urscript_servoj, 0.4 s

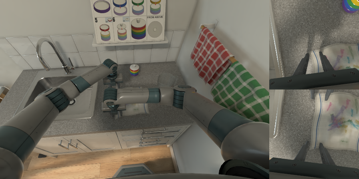R joints 54 7 -88 94 47 -89 86, 497 78 928, 12 0 -99, 2 -100 0, 44. L joints 56 14 -69 65 53 -84 50, 696 90 928, 5 0 -100, 6 -100 0, 44. Torso joints 944. Base. Head -5 52. Camera 132 -6 1662, 61 -5 -79, -9 -100 0
servoj([0.9366, 0.1187, -1.5379, 1.6466, 0.8164, -1.5610, 1.4936]) # right
rq_move(168) # right
servoj([0.9735, 0.2407, -1.1962, 1.1385, 0.9197, -1.4666, 0.8750]) # left
rq_move(167) # left
set_torso([0.944])
set_base([0.000, 0.000, 0.0000])
set_head([-0.0883, 0.9087])

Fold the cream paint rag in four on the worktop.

servoj([0.9329, 0.1171, -1.5395, 1.6396, 0.8120, -1.5554, 1.4911]) # right
servoj([0.9720, 0.2378, -1.1972, 1.1329, 0.9173, -1.4624, 0.8739]) # left
